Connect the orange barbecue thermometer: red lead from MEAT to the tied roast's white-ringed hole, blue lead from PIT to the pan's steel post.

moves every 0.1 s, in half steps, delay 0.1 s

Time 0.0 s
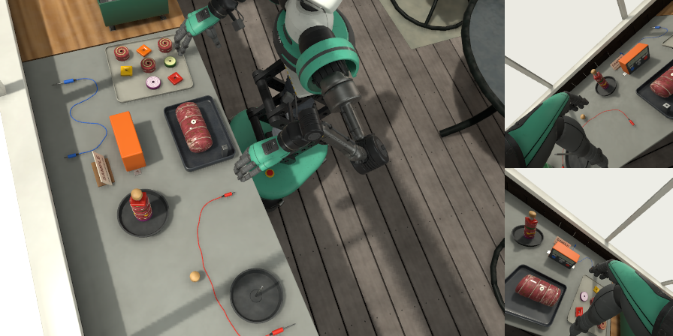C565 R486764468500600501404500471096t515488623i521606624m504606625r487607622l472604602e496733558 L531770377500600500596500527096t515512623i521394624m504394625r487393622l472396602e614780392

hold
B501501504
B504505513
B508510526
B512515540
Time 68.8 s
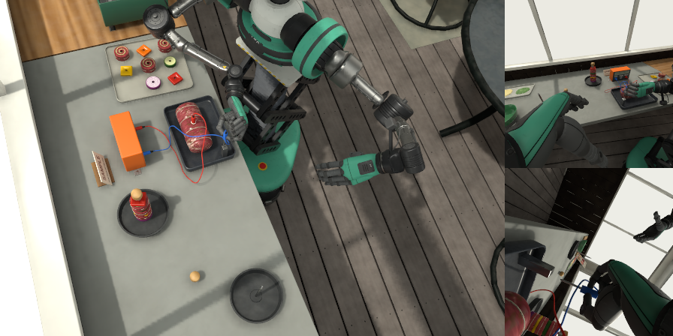C565 R508819422440525424578498438002t519534606i519557608m506545562r490543555l478542551e449797522 L588777385472584547590505544096t515512623i521394624m504394625r487393622l472396602e643788436

R501518502502500492500
R501520502502500495500
R500520500
R500518500
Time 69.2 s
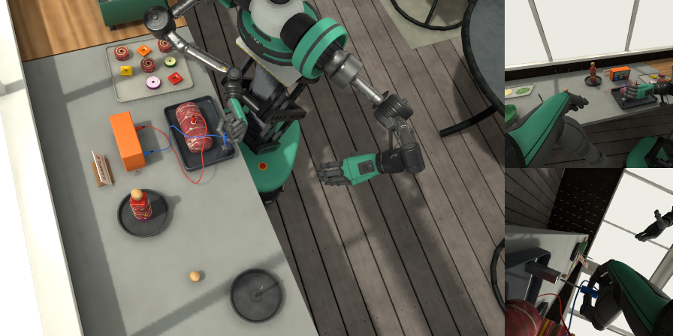C565 R509823423441529425578496438002t519534606i519557608m506545562r490543555l478542551e450799523 L588777385472584547590505544096t515512623i521394624m504394625r487393622l472396602e643788436

R500514500
R500510500
R500504500
hold
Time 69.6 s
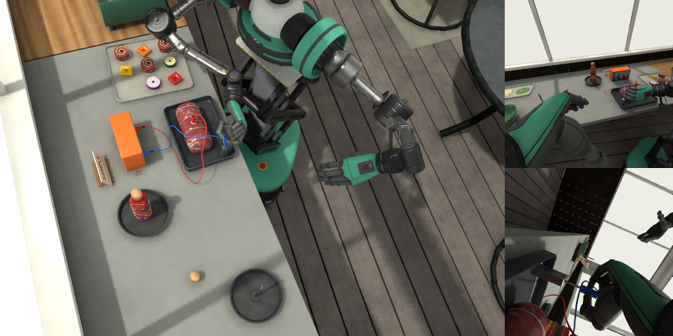C565 R508826423441529425578496438002t519534606i519557608m506545562r490543555l478542551e450801524 L588777385472584547590505544096t515512623i521394624m504394625r487393622l472396602e643788436

hold
R500504500t501511494i501490493m500500501
R498510501t501512494
R498518501503500496500i502489493e501504502
R498522501502502492500e502508503
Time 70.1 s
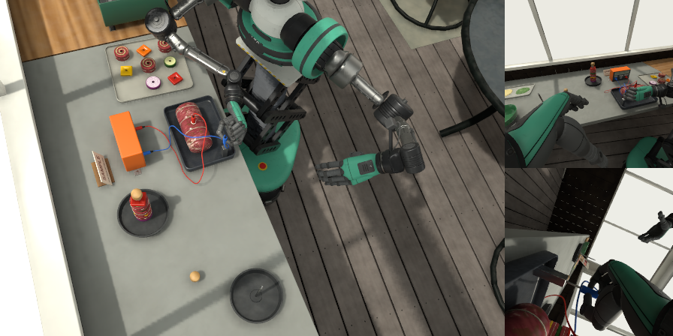C565 R508827423441529424578496438002t518534606i518557607m506545562r490543555l478542551e450802524 L588777385472584547590505544096t515512623i521394624m504394625r487393622l472396602e643788436

R497522504502502487500e502512508
R496524505502504483500t503514493i503487492r500500501
R495522503504504482500t503517491i503485490
R493526504504504482500t504519489i504482488
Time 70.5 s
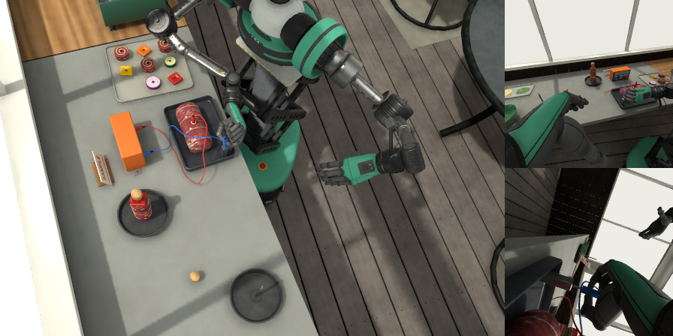C565 R508830423443534426577490437002t517535606i519557607m506545563r490543555l478542551e451804525 L588777385472584547590505544096t515512623i521394624m504394625r487393622l472396602e643788436

R493532504503504485500t505521488i504480486
R493536504503502489500t505522485i505477484
R493536504t506523484i506476483
R493534504
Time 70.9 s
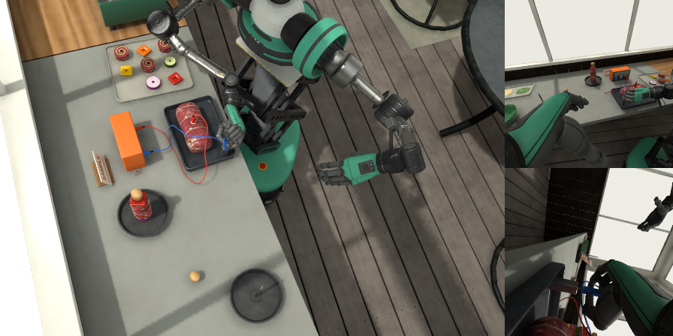C565 R508834423445541427574483435001t515536606i519558607m506545563r490543556l478542551e451807528 L588777385472584547590505544096t515512623i521394624m504394625r487393622l472396602e643788436

R493530504t506524483i506475482
R493530504
hold
hold
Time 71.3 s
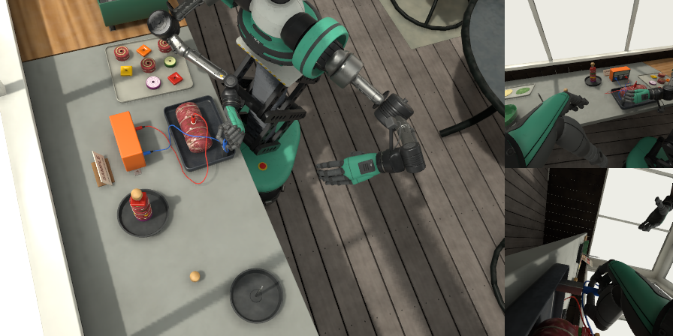C565 R508836423446541427574482435000t513537605i518559608m506545563r490543556l478542551e452808528 L588777385472584547590505544096t515512623i521394624m504394625r487393622l472396602e643788436

hold
R496512500503500514500
R497502499501498527500
R497496499501496530500
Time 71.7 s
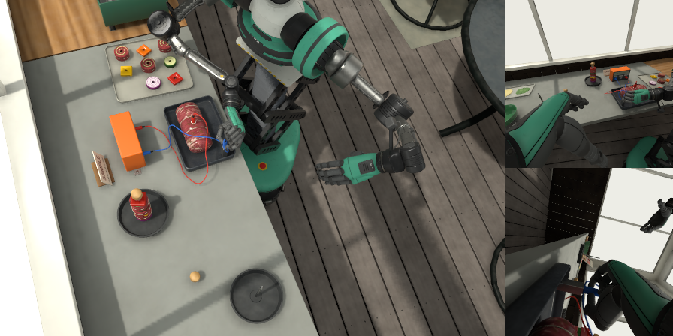C565 R508836423444539427575487435000t513537605i518558608m506545563r490543556l478542551e452808528 L588777385472584547590505544096t515512623i521394624m504394625r487393622l472396602e643788436

R497492499499496523500e496476484
R497494499501498513500e496482489
hold
R500496500
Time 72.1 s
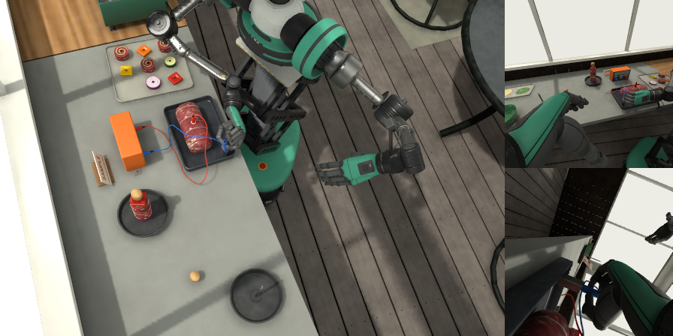C565 R508835423441531426578497437000t516537605i518558608m506545563r490543556l478542551e451804525 L588777385472584547590505544096t515512623i521394624m504394625r487393622l472396602e643788436

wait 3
Rt502513492i503486492
Rt500501500i500499500
Rt500499500i500501500
Rt500499500i500502500
Rt500499499
Rt500497500i500502499
